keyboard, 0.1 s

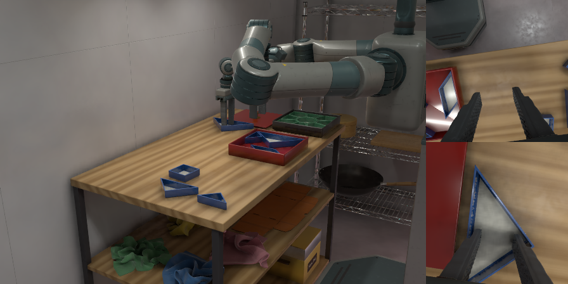R 59 612 2038, 0 100 0, -52 0 -85, 52. L 141 409 1483, 0 100 0, -53 0 -85, 53. Base. Camera 637, 0 33 95, 100 1 0

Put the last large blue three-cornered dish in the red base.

R> f1 z23
